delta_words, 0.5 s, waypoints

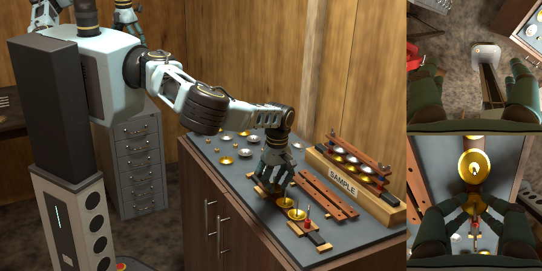R 187 763 1093, 0 100 0, -91 0 -40, 19, tips 19 -17 130, 19 18 131, -19 19 130, -19 -18 131. L -287 498 1615, 0 100 0, 81 0 -59, 112, tips 19 66 131, 19 -66 131, -19 -66 131, -19 66 131. Base. Camera 831, -1 48 88, 100 2 0

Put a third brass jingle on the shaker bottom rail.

R left 1 down 11 tipaway 0 close 15t499499500i500498499m500498499r500502499 L right 0 tipaway 0 B500500500
